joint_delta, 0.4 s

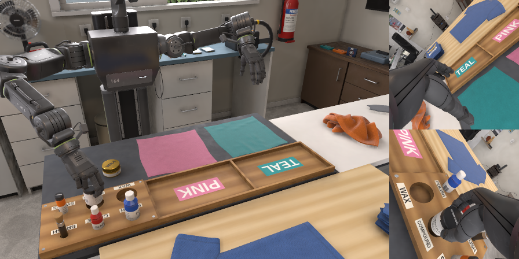R joints 100 42 -114 74 103 -38 -2, 657 -222 82, 0 0 -100, 86 51 0, 40, tips 13 12 105, 20 64 105, 5 64 105, -9 35 47, -18 35 43. L joints 7 96 14 119 87 -73 32, 446 381 247, 0 0 -100, -100 0 0, 81, tips 13 10 103, 18 -89 104, 3 -90 105, -11 -90 102, -24 -88 86. Torso joints 639. Base. Camera 1345 -188 618, -81 32 -49, 37 93 -1

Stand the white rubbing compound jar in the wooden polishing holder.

R471493501487492522496485t501519497i499491499m500491498r500500500l500500500 B500500500
